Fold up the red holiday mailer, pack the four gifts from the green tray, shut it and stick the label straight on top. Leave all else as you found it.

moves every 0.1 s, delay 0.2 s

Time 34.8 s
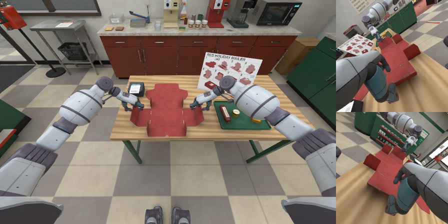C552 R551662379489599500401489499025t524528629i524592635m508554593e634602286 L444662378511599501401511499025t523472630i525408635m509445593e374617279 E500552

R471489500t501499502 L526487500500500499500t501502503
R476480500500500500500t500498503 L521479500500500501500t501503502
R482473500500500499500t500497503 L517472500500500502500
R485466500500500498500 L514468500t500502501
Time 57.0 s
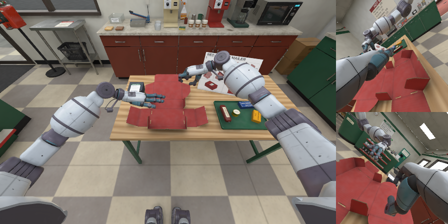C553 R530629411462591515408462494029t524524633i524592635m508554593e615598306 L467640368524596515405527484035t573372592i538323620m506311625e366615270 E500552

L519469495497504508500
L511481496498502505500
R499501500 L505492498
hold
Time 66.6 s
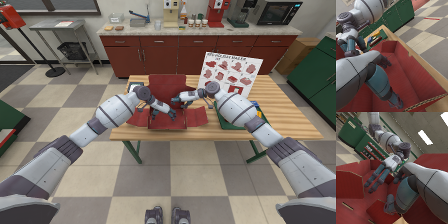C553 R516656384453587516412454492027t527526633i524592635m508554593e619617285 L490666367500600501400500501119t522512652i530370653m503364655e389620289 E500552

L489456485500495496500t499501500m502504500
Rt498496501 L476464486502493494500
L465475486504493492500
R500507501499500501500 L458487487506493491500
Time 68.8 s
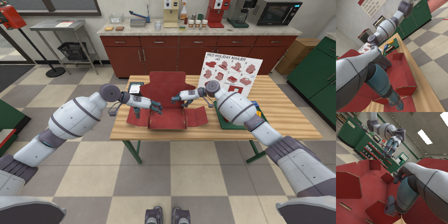C552 R516656385453587516412454493028t524524633i524592635m508554593e619617286 L470645357517598513403519486119t522513652i530369653m506370655e363613267 E500552

Lt545391448i506464472m500454480
R500506502 Lt498404445i504477480
Lt475440464i502490490m501481486
Li501496495m501489489
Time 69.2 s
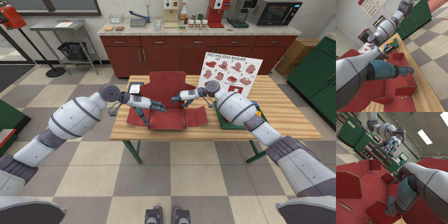C552 R516656385453587516412454493028t524524633i524592635m508554593e619617286 L470645357517598513403519486067t603416617i536329627m506327641e363613267 E500552

Lt487490495m500492492
Rt500496501 L499502501t493495498
L495506500502499498500m500498498
L488511498505499495500t499500501
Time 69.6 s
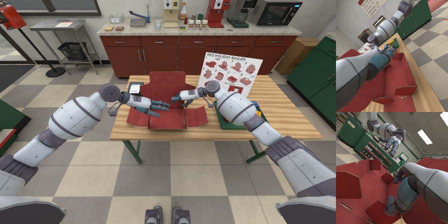C552 R516656385453587516412454493028t525524633i524592635m508554593e619617286 L470645357517598513403519486036t576374593i537323620m506311627e363613267 E500552

L478520495509499492500t500500499
Rt499495501 L471526495512498489500
R499506501 L467531495514497487500t499499499
Rt500494500 L466531495515497487500
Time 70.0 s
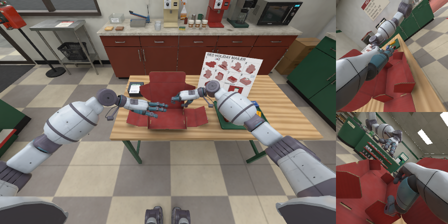C552 R516656385453587516412454493028t525524633i524592635m508554593e619617286 L464650356524595521405527487036t573373592i537323619m506310626e358614253 E500552

L466531496515497487500
L468531498514497488500
Rt501495500 L475532505512498490500
L483531511509498493500
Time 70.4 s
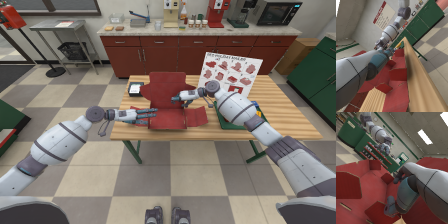C552 R516656385453587516412454493031t525522632i524592635m508554593e619617286 L451661355540583540412547491035t573372591i537323619m506310626e358621232 E500552

Rt502495500 L492526515e520519501
Rt502495501 L498520516500500499500
Rt502495500 L502514517498500500500
Rt502496500 L504513516496500499500
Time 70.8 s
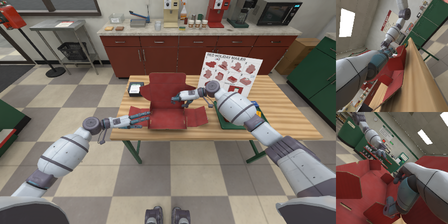C552 R516656385453587516412454493033t527520632i524592635m508554593e619617286 L445671359546574549417555495035t573372591i538323619m506310626e367630230 E500552

Rt501496500 L505511518496501499500
L505509520495501498500
L506511520493501498500
L505513519491500499500i500501502
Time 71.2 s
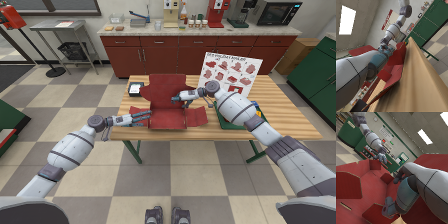C552 R516656385453587516412454493035t530518633i524592635m508554593e619617286 L447676366548575545417556494035t573372591i538322618m506310626e371633238 E500552

Rt499497500 L504513517491500500500
L504514514491500501500i500502503
Rt499496500 L503513512494500501500
L502512510496500501500i500504504
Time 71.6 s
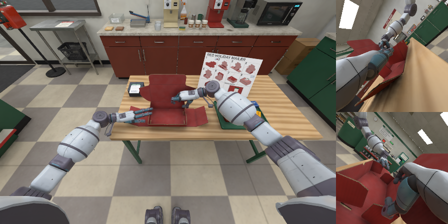C552 R516656385453587515412454493036t530517633i524592635m508554593e619617286 L449681372550579536419557488036t573372591i538321617m506310626e375633248 E500552

L502511507497500501500
L502510504496500502500i501503504e500498508
Rt500496500 L502509500495500502500i501504504e497496506
L502507498494500501500e496495504
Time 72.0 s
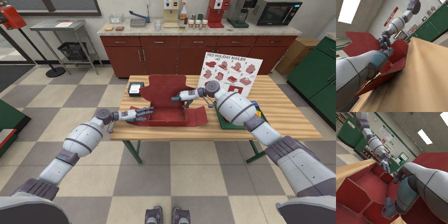C552 R516656385453587515412454493037t530516633i524592635m508554593e619617286 L449685375550581531419557484036t573372591i536322618m506310626e377634252 E500552

L501505497496500501500i502505505
Rt499496500 Li503504505
Li503505506m498502503
Rt499497500 Lm498503503
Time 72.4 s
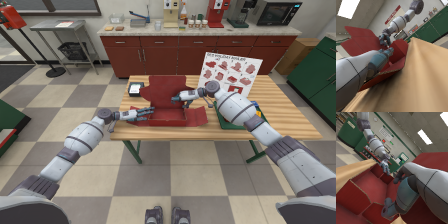C552 R516656385453587515412453493038t530515634i524592635m508554593e619618286 L450686375551582526419556480036t573372591i536322618m508309624e376632254 E500552

Li504506507
Rt499497500 Lm497503503
R500501502t499498499 Lm497503503
R500495500t499497500 Li505506507
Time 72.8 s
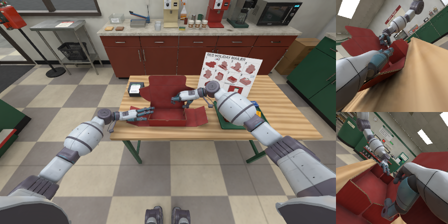C552 R516656385453587515412454493039t530514634i524592635m508554593e619617286 L450686375551582526420556480036t573372591i536322618m507310625e376632254 E500552

R500485497t500498499e507495499
R499475495t499504500e510491499 Li504507507m498504505
R500475495t497510499e510491500 Li504507507m499504505
R499483496t496511499
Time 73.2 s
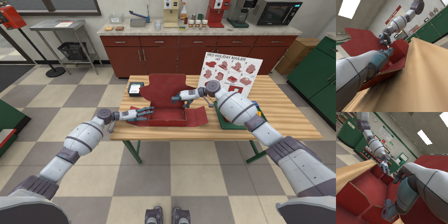C553 R516652384452587515412453492041t529512634i524592635m508554593e622615285 L450685374551582526420556480036t573372591i538322618m505309624e376632253 E500552

R500494498 Li503505506m500504505
Rt498504500
R500500501 Lm501504505
Lm500505506
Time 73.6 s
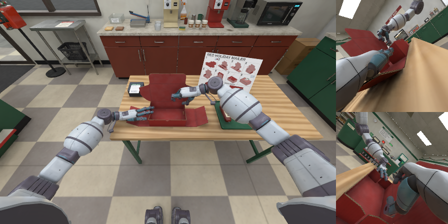C552 R516646382452586516412453492030t525523633i524592635m508554593e623614285 L450685374551582526420556480035t573372591i538323619m505309624e376632253 E500552

Li503505506m500505506
Li503505505m500505506
R500501500 Li503506506
R500502499 L501507499i503507507
